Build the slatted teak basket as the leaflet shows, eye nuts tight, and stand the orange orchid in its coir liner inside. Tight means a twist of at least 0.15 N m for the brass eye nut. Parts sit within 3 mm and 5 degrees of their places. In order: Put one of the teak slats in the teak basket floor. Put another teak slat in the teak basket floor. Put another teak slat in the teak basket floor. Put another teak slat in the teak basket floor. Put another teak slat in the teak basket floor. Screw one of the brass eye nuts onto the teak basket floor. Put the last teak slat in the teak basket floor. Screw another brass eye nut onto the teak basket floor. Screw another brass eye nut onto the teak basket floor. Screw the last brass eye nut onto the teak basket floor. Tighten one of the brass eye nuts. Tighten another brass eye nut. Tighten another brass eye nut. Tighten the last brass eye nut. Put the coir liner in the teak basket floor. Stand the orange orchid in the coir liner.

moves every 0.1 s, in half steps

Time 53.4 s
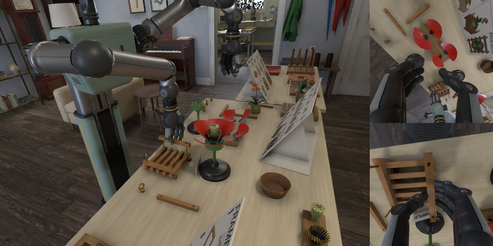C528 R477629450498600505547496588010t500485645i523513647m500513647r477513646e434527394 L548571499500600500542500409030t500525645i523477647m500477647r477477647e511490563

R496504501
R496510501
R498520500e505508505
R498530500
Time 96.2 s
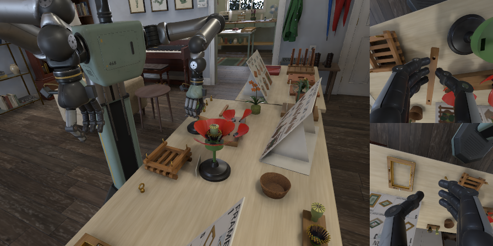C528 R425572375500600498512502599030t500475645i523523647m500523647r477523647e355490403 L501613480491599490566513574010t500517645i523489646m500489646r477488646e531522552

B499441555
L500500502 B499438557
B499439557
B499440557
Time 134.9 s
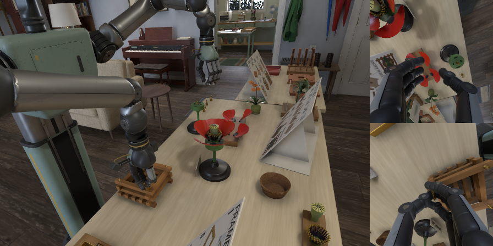C528 R458626381501600499437501578000t500498644i523496643m500510648r477494643e414523330 L517571478500600499440501580031t500525645i523477647m500477647r477477647e467489532

R496500501500616500500e500508498
R495502503502616500500e503496505
R496500501500616500500
R496500501500614500500e501502502
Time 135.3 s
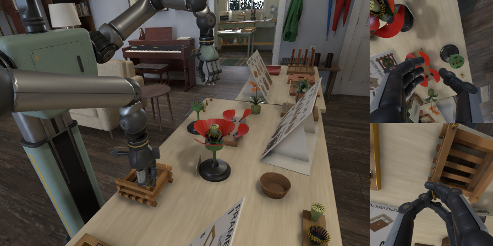C528 R458626381500600499519501598000t500498644i523496643m500510648r477494643e414523330 L517571478500600499439501580031t500525645i523477647m500477647r477477647e467489532

R495502503500616500500e503498503
R498500501500614498500e502504500
R498500501500614498500e502504500
R496500501500616500500e503496505
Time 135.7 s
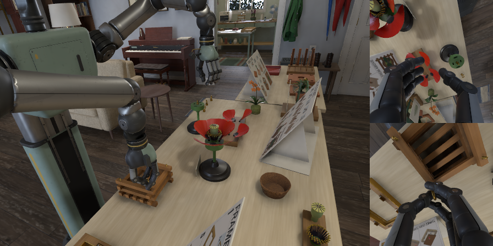C528 R457626382501600499586500550000t500498644i523496643m500511648r477494643e414523330 L517571478500600499439501580031t500525645i523477647m500477647r477477647e467489532

R498500501500616500500
R500500500500612500500
R500500500500596500500e501518496
R499500498500574500500
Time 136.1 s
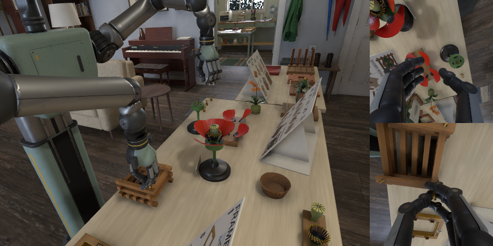C528 R457626382500600499597499477000t500498644i523496643m500511648r477494643e414526329 L517571478500600499439501580031t500525645i523477647m500477647r477477647e467489532

R499500498500542500500
R496500499500516500500
hold
hold
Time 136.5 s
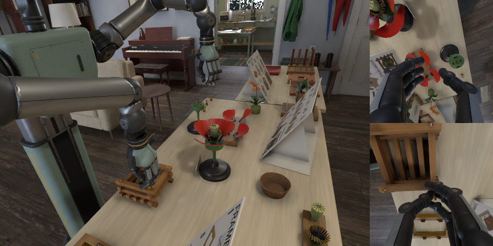C528 R457626382500600499593499464000t500498644i523496643m500511648r477494643e414527329 L517571478500600499439501580031t500525645i523477647m500477647r477477647e467489532

R496502499500482500500i500501500r500501500
R496502499500466500500t500504497i500506502m500492497r500506502
R496502499500474500500t500491500i500515503m500501498r500516503
Rt500485500i500520503m500507498r500517502
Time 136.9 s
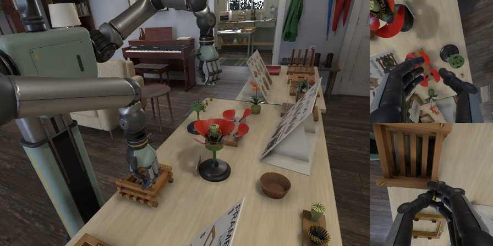C528 R457626382501600499598499479000t500495644i523504645m500511647r477502645e414527329 L517571478500600499440501580031t500525645i523477647m500477647r477477647e467489532

Rt500484501m500507499r500515502
Rt500487501i500511501m500508500r500513501
Rm500504500r500509501
hold
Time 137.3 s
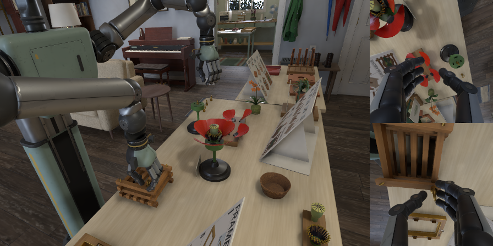C528 R457626382500600499598499480019t500481645i523518647m500518646r477516646e414527329 L517571478500600499439501580031t500525645i523477647m500477647r477477647e467489532

hold
hold
R496486499e501484504 L500506510t500498500i500502500m500502500r500502500
R496468499e499458506 L502516525499502498500t500497499
